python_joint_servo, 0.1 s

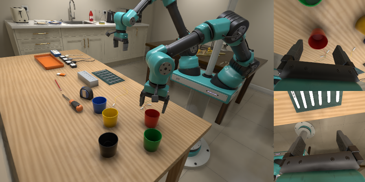R joints 15 18 108 -25 51 0, 508 -488 208, 0 0 -100, 0 -100 0, 94. L joints -18 60 66 -22 60 53, 776 61 110, 3 -1 -100, 40 -91 3, 90. Camera 1240 378 489, -65 -58 -49, -70 70 9
right.servo_j([0.263, 0.310, 1.892, -0.438, 0.894, 0.006])
right.gripper.move(0.094)
left.servo_j([-0.306, 1.051, 1.148, -0.383, 1.050, 0.928])
left.gripper.move(0.090)

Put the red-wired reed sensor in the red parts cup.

left.servo_j([-0.309, 1.057, 1.145, -0.376, 1.084, 0.894])
